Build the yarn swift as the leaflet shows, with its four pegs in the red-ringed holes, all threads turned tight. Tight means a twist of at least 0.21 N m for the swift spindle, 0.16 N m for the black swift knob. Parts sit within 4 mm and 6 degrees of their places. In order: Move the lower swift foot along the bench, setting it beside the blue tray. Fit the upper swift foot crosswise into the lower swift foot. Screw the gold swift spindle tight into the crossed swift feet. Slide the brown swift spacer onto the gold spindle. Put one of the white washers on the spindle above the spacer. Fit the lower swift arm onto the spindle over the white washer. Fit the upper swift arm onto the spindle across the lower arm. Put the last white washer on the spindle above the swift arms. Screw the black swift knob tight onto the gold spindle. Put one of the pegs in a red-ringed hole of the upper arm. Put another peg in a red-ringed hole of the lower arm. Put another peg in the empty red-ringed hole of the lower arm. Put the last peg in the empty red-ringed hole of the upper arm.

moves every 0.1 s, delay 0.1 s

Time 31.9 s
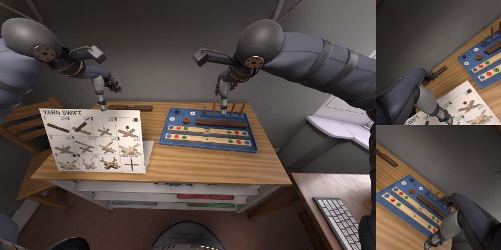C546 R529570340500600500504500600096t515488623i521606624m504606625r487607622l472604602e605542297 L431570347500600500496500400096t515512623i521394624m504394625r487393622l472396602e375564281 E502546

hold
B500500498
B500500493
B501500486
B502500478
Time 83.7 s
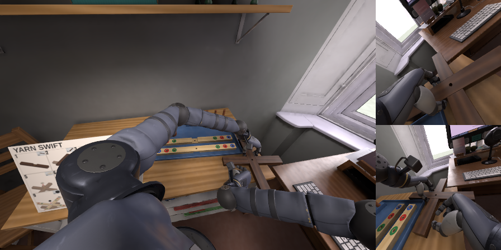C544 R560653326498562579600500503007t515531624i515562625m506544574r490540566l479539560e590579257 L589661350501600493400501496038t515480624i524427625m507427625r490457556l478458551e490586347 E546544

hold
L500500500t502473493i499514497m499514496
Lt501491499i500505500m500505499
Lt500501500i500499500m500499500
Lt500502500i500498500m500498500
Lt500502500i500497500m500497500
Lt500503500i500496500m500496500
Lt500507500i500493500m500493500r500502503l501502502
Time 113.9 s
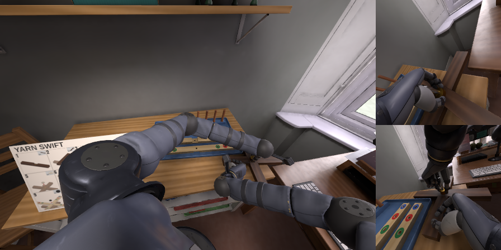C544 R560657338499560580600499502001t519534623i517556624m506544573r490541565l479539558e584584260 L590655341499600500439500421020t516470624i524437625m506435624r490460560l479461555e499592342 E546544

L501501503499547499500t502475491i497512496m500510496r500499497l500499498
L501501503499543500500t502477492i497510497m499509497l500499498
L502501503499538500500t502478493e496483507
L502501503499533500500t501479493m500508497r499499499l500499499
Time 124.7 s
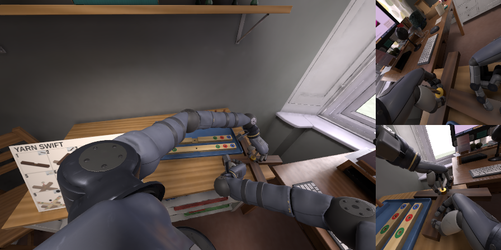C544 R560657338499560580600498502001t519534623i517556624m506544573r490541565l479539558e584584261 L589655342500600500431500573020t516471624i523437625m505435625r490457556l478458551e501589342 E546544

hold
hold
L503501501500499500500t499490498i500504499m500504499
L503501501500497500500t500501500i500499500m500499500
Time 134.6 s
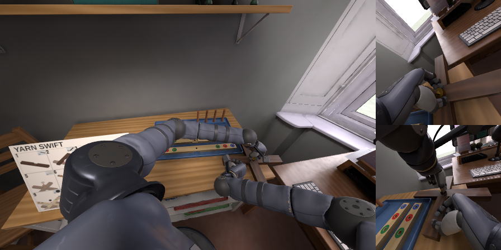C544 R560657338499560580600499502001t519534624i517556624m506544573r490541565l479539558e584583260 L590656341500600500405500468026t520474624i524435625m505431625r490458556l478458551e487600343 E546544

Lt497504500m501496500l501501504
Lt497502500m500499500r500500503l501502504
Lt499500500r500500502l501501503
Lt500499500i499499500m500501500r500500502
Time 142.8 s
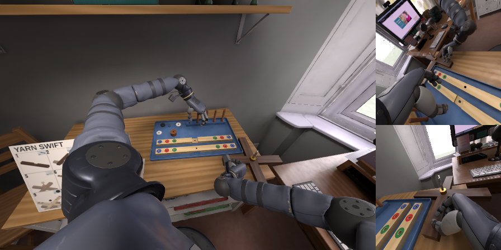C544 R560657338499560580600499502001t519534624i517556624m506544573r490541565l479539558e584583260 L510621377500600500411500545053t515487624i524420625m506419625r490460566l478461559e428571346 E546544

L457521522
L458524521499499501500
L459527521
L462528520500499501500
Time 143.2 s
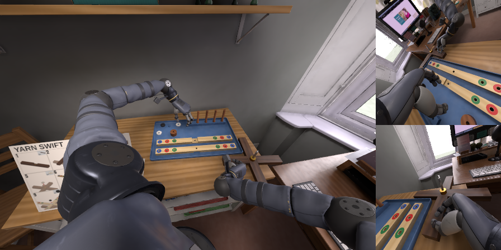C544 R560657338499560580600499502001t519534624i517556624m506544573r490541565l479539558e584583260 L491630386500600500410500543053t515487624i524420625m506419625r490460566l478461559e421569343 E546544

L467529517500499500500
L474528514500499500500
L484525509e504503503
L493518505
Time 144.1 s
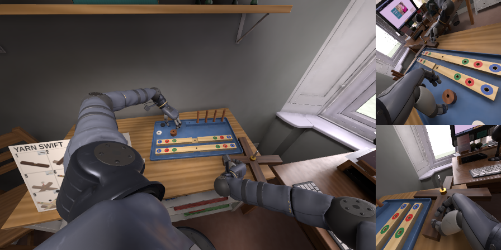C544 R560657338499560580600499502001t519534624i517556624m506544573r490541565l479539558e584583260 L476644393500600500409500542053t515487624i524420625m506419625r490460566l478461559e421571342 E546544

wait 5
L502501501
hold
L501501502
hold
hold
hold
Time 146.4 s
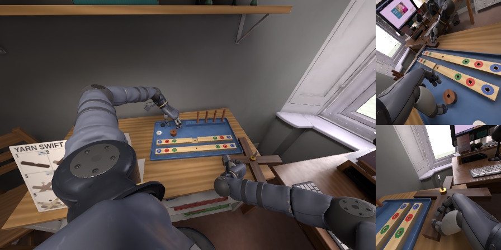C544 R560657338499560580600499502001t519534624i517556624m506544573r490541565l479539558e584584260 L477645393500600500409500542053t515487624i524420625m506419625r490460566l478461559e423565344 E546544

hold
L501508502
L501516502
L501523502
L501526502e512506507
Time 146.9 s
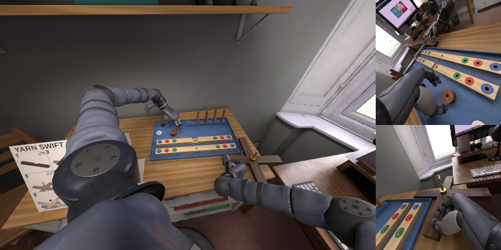C544 R560657338499560580600499502001t519534624i517556624m506544573r490541565l479539558e584584260 L476648393500600500409500542053t515487624i524420625m506419625r490460566l478461559e424566345 E546544

L501524502
L501519503
L501515501
L501511501
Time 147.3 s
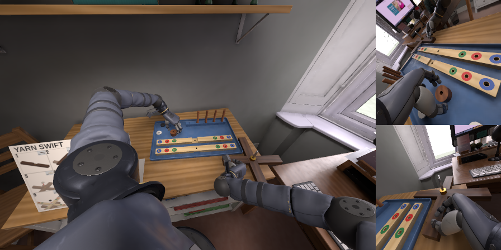C544 R560657338499560580600499502001t519534624i517556624m506544573r490541565l479539558e584583260 L476657393500600500409500542053t515487624i524420625m506419625r490460566l478461559e429568347 E546544

hold
L501503502
hold
Lt500491500i500508500m500508500
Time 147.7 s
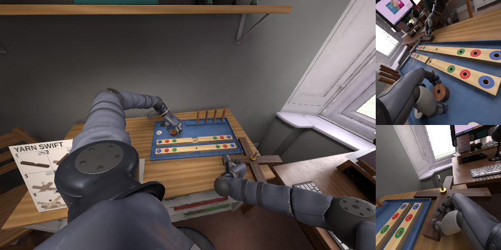C544 R560657338499560580600499502001t519534624i517556624m506544573r490541565l479539558e584583260 L477660393500600500409500542053t515487624i524420625m506419625r490460566l478461559e430570347 E546544

Lt500487500i500512500m500512500
Lt500488500i500512500m500512500
Lt500499500i500501500m500500499
Lt501490498i499504499m500501499r500500498l501500499
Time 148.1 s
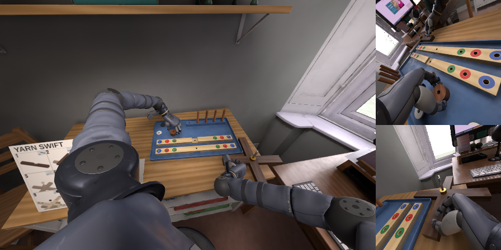C544 R560657338499560580600499502001t519534624i517556624m506544573r490541565l479539558e584583260 L477660393500600500409500542037t514481625i524428626m506429626r490460566l478461559e430570347 E546544

Lt502479494i498508497m500506497r500500497l501500497
Lt503475493i498512497m500510497
Lt503478494r500500497l501500497
Lt502477494i499516497m500513497r500500497
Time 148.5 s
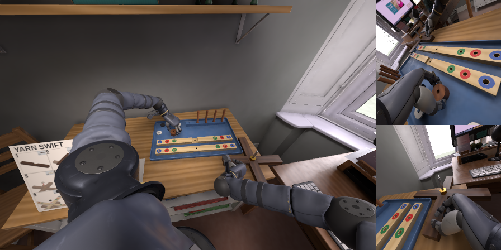C544 R560657338499560580600499502001t519534624i517556624m506544573r490541565l479539558e584583260 L477660393500600500409500542035t515477624i524427625m506427625r490460563l479461557e430570347 E546544

Ll500500498
L501499501t502476493r500500497l500500498
L501495501
L501490502i497513497m499512496r500499497l500499498
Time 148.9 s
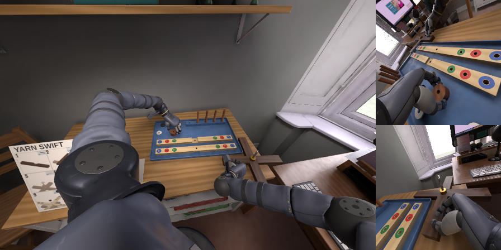C544 R560657338499560580600499502001t519534624i517556624m506544573r490541565l479539558e584583260 L477659393500600500409500542035t515478624i525428626m507428625r490460560l479460554e430570347 E546544

L500486502
L500485501
L500486501r500499498l500499498
L501491501
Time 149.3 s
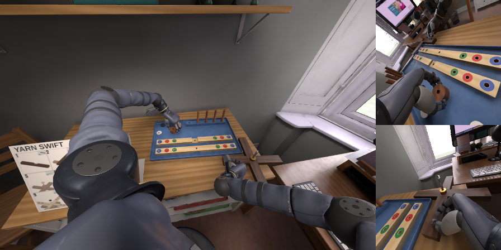C544 R560657338499560580600499502001t519534624i517556624m506544573r490541565l479539558e584583260 L477653393500600500409500542035t515478624i524428626m506429625r490459558l478459552e427567346 E546544

hold
Lr499498499
hold
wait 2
L504492500
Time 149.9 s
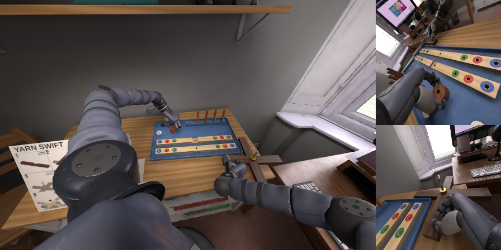C544 R560657338499560580600499502001t519534624i517556624m506544573r490541565l479539558e584583260 L477651393500600500409500542035t515478624i524428626m506429625r490457556l478459551e426566346 E546544

L510483497
L522478492
L533479486500499500500
L542482483
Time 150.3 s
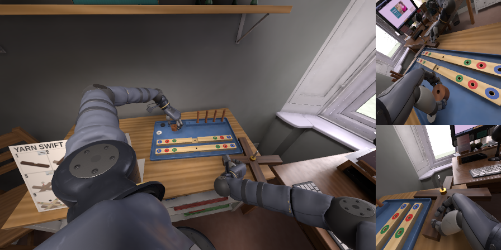C544 R560657338499560580600498502001t519534624i517556624m506544573r490541565l479539558e584583260 L481645391500600500409500542035t515478624i524428626m506429625r490457556l478459551e424565345 E546544

L546485481499498500500t501476493e506494505
L548488480e511494507
L549490480
L549491480499499499500
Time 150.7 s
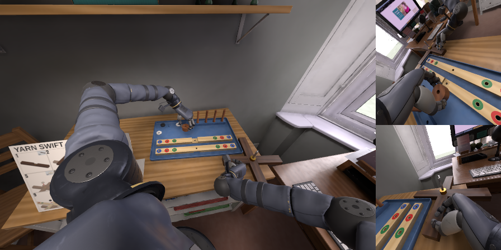C544 R560657338499560580600499502001t519534624i517556624m506544573r490541565l479539558e584583260 L500637383500600500408500540035t515478624i524428626m506428625r490457556l478459551e426562346 E546544

L549491480499498499500
L548492480
L549492480500499500500e525494511
L549493479500498500500e529493510
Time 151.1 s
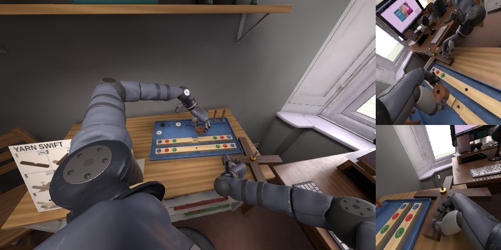C544 R560657338499560580600499502001t519534624i517556624m506544573r490541565l479539558e584583260 L521633373501600499408501538035t515478624i524428626m506428625r490457556l478459551e434561350 E546544

L549493479500498499500e531492509
L548494479
L549493481500499499500
L549494480499498500500
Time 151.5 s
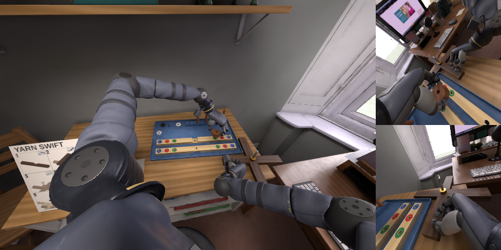C544 R560657338499560580600499502001t519534624i517556624m506544573r490541565l479539558e584584260 L541629363501600499407501536035t515478624i524428626m506428625r490457556l478459551e448558354 E546544

L549495480e541493504
L549495480500499499500e543493502
L549496480500498499500e543492499
L548498480
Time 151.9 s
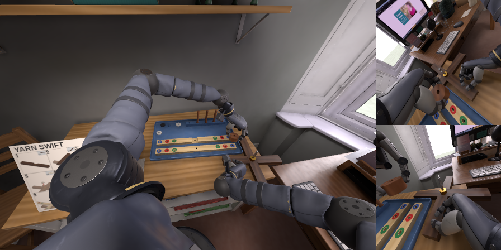C544 R560657338499560580600499502001t519534624i517556624m506544573r490541565l479539558e584584260 L562627354501600499406502535035t515478624i524428626m506428625r490457556l478459551e465556356 E546544

L548499480
L544505481500499499500
L538511484500498499500e537504492
L525515491e527504493
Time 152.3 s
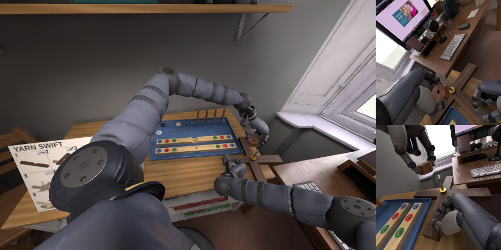C544 R560657338499560580600499502001t519534624i517556624m506544573r490541565l479539558e584583260 L582626345502600499406502533035t515478624i524428626m506428625r490457556l478459551e484555354 E546544

L513516497
L504512500
hold
hold
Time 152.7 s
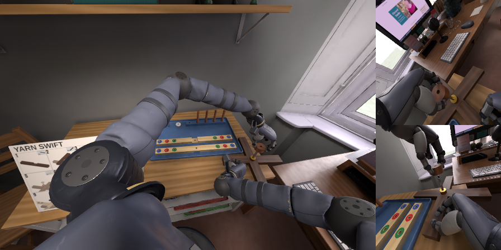C544 R560657338499560580600499502001t519534624i517556624m506544573r490541565l479539558e584583260 L589631342502600499405502531035t515478624i524428626m506428625r490457556l478459551e492557352 E546544

hold
hold
L501504502
L501508502500500501500
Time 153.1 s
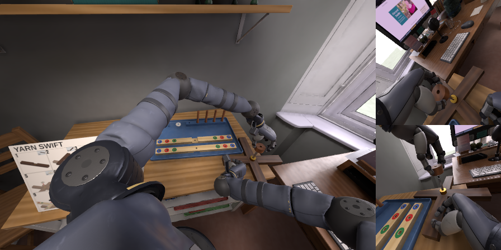C544 R560657338499560580600499502001t519534624i517556624m506544573r490541565l479539558e584583260 L589631342502600499405503531035t515478624i524428626m506428625r490457556l478459551e492557352 E546544

L500511501t500476493
L500512501
L500511502
L501510502
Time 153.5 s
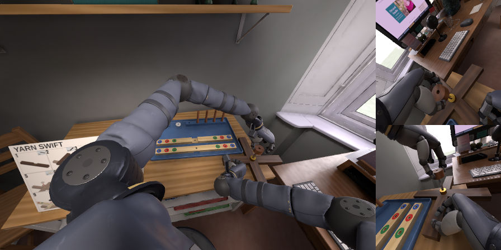C544 R560657338499560580600499502001t519534624i517556624m506544573r490541565l479539558e584583260 L589636341501600499405502531035t513478624i524428626m506428625r490457556l478459551e492559352 E546544

L501507502
L501505502
hold
hold
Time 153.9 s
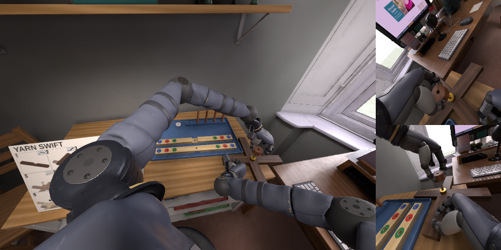C544 R560657338499560580600499502001t519534624i517556624m506544573r490541565l479539558e584583260 L589638342502600499405502531035t513478624i524428626m506428625r490457556l478459551e493561351 E546544

hold
Lt503476494
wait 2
L501510502t503468489i498517495m500515494
L501519502t504467489i498518495m500516494
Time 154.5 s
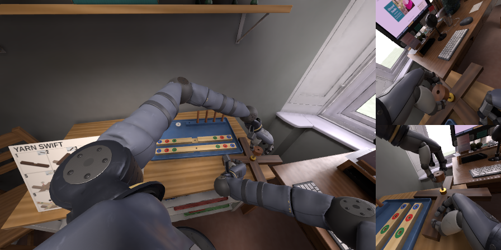C544 R560657338499560580600499502001t519534624i517556624m506544573r490541565l479539558e584583260 L589638342502600499405502531035t514478624i524428626m506428625r490457556l478459551e493561351 E546544

L500525501t504466488
L501524501
L501521501
L501515501e503507498
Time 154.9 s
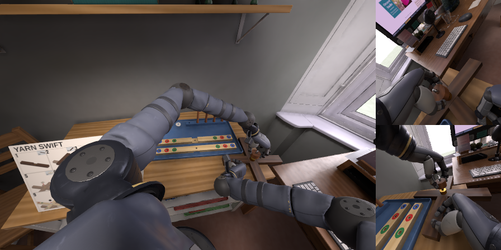C544 R560657338499560580600499502001t519534624i517556624m506544573r490541565l479539558e584583260 L589647342501600499405502532034t514478624i524429625m506429625r490457556l478459551e494567351 E546544

L500508502e503501499
L500504502t503474493i498514497m500512496
Lt501491498i499505499m500504499
Lt500501500i500499500m500499500
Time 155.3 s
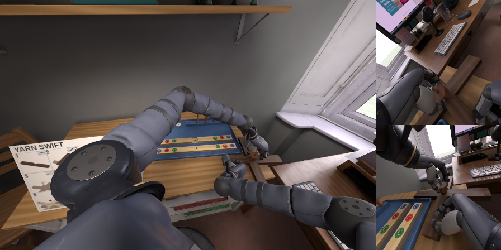C544 R560657338499560580600499502001t519534624i517556624m506544573r490541565l479539558e584584260 L589651342502600499405502532034t514478624i524428625m506428625r490457556l478459551e495569350 E546544

Lt500502500i500498500m500498500
Lt500503500i500497500m500497500
Lt500504500i500496500m500496500
Lt500509500i500492500m500492500r500502504l500501504
Lt501507500i500494500m501495500r500501504l500501503
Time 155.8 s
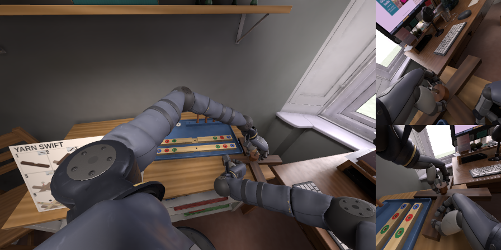C544 R560657338499560580600499502001t519534624i517556624m506544573r490541565l479539558e584584260 L589651342502600499405502532042t514481624i524425626m506425625r490457556l478459551e495569350 E546544

L501501501t501504500i500497500r500502507l501502506
Ll501500503
Lr500500504l500500503
Lt500499500r500500502l500500502
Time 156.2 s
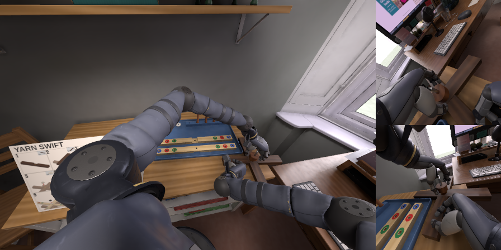C544 R560657338499560580600499502001t519534624i517556624m506544573r490541565l479539558e584584260 L589651341502600499405502531054t515488624i524419626m506420625r490459562l478460556e495569350 E546544

Lr500500502
hold
Lr500500502l501500501
L501500502
L501492502
L501483502
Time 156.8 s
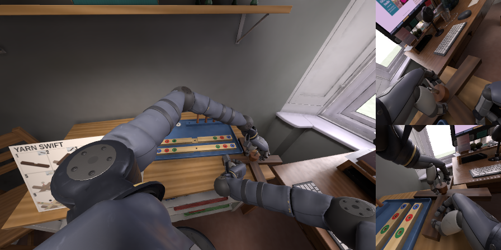C544 R560657338499560580600499502001t519534624i517556624m506544573r490541565l479539558e584584260 L589651341502600499405502532053t515487624i524419626m506420625r490459566l479461559e495569350 E546544

L500474501
L500469502
L501473502
Re498504500 L501482501e499486501
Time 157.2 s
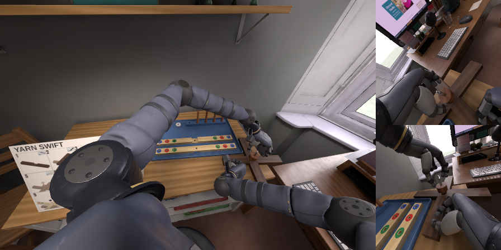C544 R560657338499560580600499502001t519534624i517556624m506544573r490541565l479539558e584584260 L589640342502600499405502531053t515487624i524419626m506420625r490459566l479460559e493563351 E546544

L501491501
hold
hold
hold
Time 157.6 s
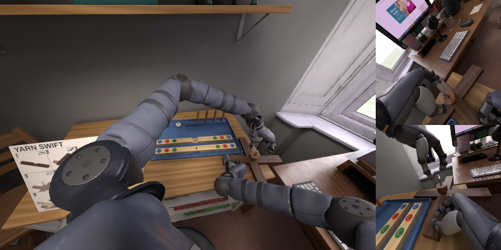C544 R560657338499560580600499502001t519534624i517556624m506544573r490541565l479539558e584583261 L589634341502600499405502531053t515487624i524419626m506420625r490459566l479460559e492559352 E546544

Lt500501500i499499500
Lt500506501i498492501m499509497
Lt500515501i495484501m498526481
Lt500521499i494480499m499534462
Lt501518498i494484497m501526459
